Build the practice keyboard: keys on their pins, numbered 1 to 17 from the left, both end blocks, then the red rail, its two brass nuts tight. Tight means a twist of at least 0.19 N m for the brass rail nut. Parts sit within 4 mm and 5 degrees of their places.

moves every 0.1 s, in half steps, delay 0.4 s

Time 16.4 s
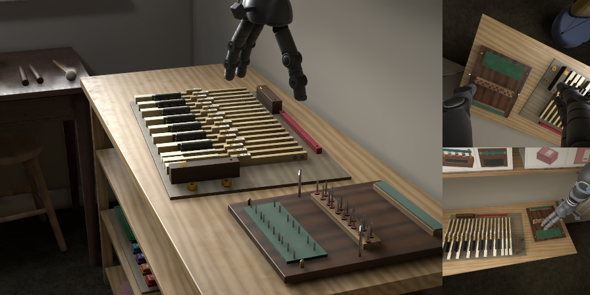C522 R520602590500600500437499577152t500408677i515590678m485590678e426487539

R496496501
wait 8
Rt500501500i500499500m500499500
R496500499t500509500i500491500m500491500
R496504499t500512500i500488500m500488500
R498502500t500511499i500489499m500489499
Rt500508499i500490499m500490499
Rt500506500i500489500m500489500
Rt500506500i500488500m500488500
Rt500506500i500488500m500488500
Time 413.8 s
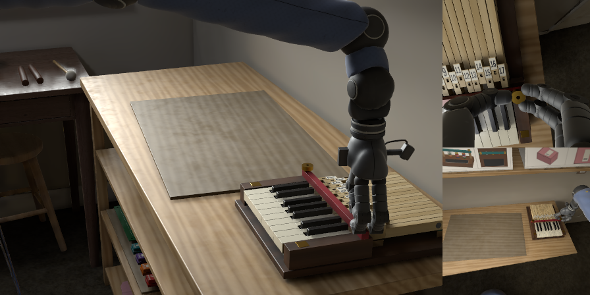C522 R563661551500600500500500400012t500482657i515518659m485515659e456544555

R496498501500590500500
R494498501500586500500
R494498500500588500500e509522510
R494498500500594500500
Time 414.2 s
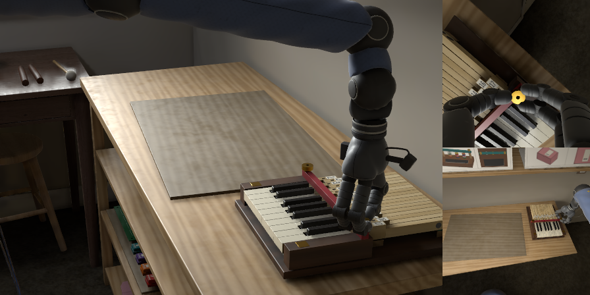C522 R564661551500600500435500424011t500482657i515516659m485514658e456549554

R494498501500598500500
R492498502500598500500
R492498500500596500500
R492498500500596500500
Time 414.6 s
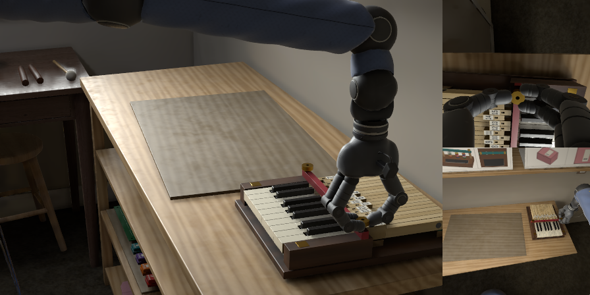C522 R564661551500600501400500491011t500482658i515515658m485514658e456552554

R492498502498598500500
R492498502498598500500e509516510
R491498504500598500500
R491498504500596500500
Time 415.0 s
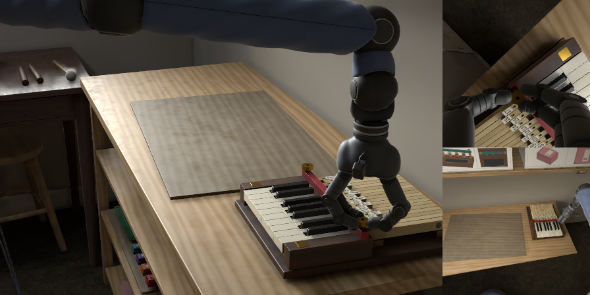C522 R564661550500600501416499554011t500482658i515515658m485514658e456555553

R493498504500594500500
R491498504500594500500
R491498504498592500500e509512512
R493498504498594500500i500496498m500493498e511504518
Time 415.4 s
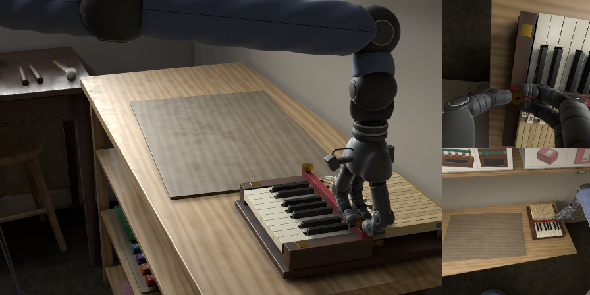C522 R564661550500600501475499597011t500482658i515515658m485515658e455558552

R493498504500592500500e509508512
R493498506500592500500e511510510
R493498504500592500500e508508514
R495498505500592500500e510508514
